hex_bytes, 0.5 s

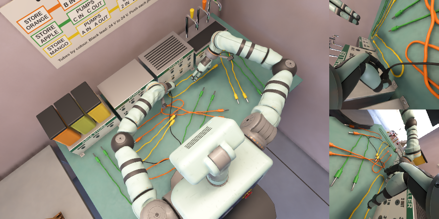R 86 957 591, -8 99 8, -77 -1 -64, 81, tips 13 -10 103, 18 89 104, 3 90 105. L -89 1055 559, -20 95 23, -78 -1 -63, 2, tips 14 -28 90, 15 -47 92, 5 -37 53. Base. Camera 1104, -10 92 39, 99 10 0

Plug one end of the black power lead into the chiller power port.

8008008008008008000008008008008008008008008008007E278D88F81C801844FFF7FF8238147FA7E880B800800800800800800
